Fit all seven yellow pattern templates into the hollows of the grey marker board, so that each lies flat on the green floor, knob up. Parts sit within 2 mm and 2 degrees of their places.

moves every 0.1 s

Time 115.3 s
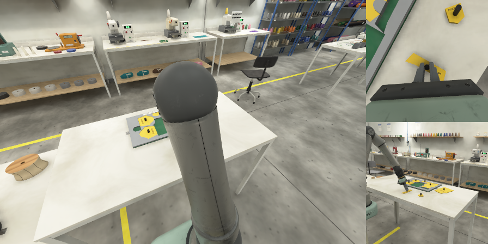C542 R501658373520593532585500448012e498533299

R500485500
R500476500
R500472501500499500500
R500475504500495500500
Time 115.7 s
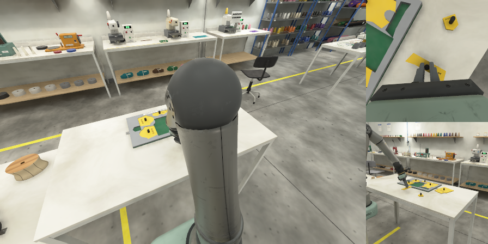C542 R501647374519593533586500450012e504530293

R500481509500492500500
R501490514500488499500
R501497516500485499500
R500500518500483500500
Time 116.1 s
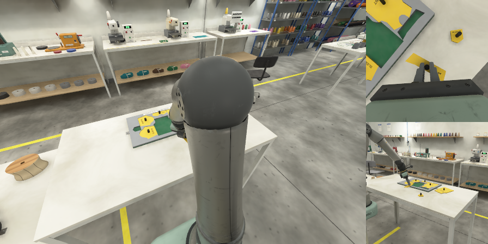C542 R501643379514593535593499464012e507529292

R500500518500482500500
R500500519500482500500
R500500519501482501500
R501500518500482501500
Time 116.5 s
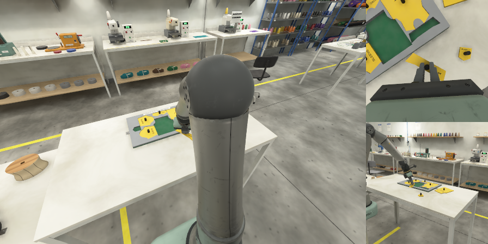C542 R501644388502593538600500494012e509530297

R501499518500482500500
R500500518500481500500
R500500518501481500500
R500500519501482500500
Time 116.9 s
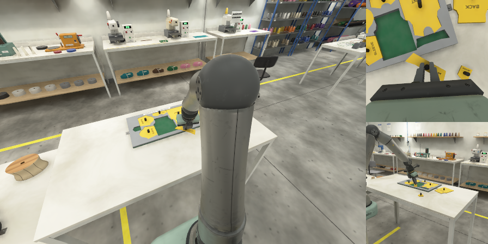C542 R501643396492592537598500522012e514532304

R500500518500482500500
R500500518500482500500
R501500518500482500500
R500500518500482500500
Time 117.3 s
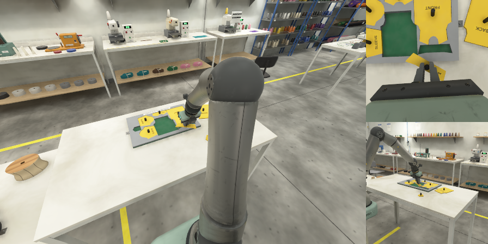C542 R502643404483593533588499548012e521535311

R501500518500482500500
R501500518500482500500
R501500518501482500500
R500500518501482500500
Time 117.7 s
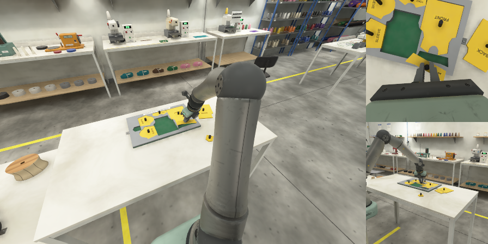C542 R502643412474593528571499570012e527540319

R500501517500483500500
R500505515500486500500
R500510512500488501500
R501516507500492500500
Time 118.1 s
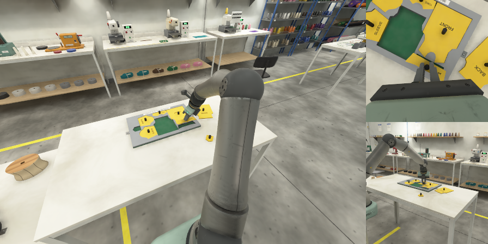C542 R502647418469593521555500584012e532546328

R501519504500496500500
R499516501
R500512500
R500507500
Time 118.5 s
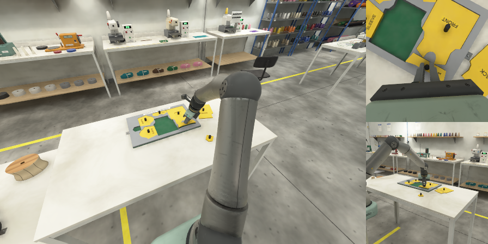C542 R502653419468593521553500585012e533549332

hold
R500501500
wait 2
R500501500
R500502500
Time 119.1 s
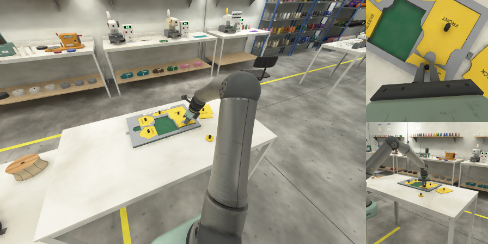C542 R502654419468593521553499585012e533550332

R500503500
R500503499
R500504499
R500504500
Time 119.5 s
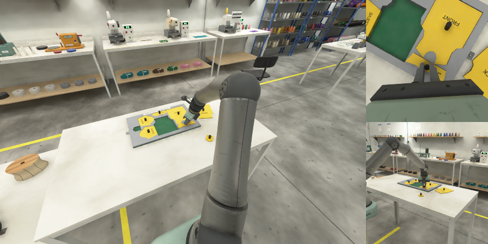C542 R502655419468593521553499585012e534550333

R500504500
R500504500
hold
hold
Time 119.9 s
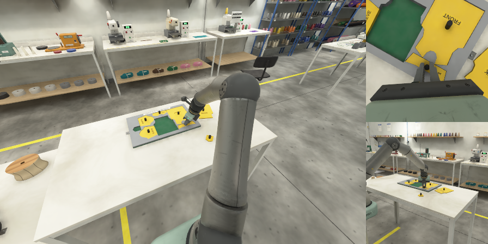C542 R502657419468593521553499585012e534551333

R500501500500500500518
hold
hold
hold
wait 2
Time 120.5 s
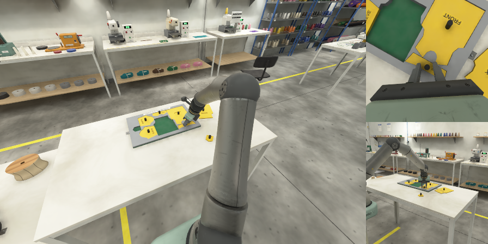C542 R502657419468593520553500585030e534551333

R500494501500500499508
R501487500
R503481497
R507478494500501501500
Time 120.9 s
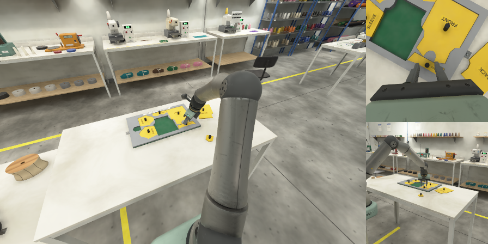C542 R503652418469593520553499585038e533549331

R515479488500503501500
R524485480500504500500
R531492475500505501500
R535498471500506501500
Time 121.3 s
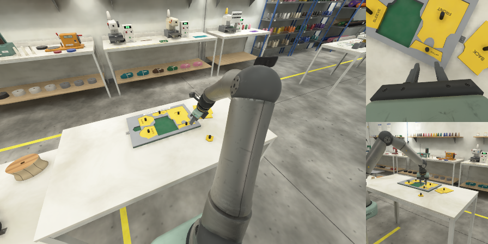C542 R512645410469592523558499581038e536542321

R537500470500506501500
R537500470500506501500
R537503471500506500500
R534507473500505500500
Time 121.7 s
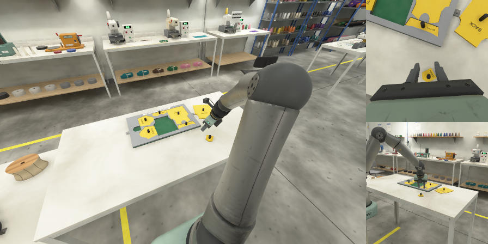C542 R530646396471592527566499575038e541537310

R526510478500504500500
R519512484500503500500
R510511491500502500500
R504508497
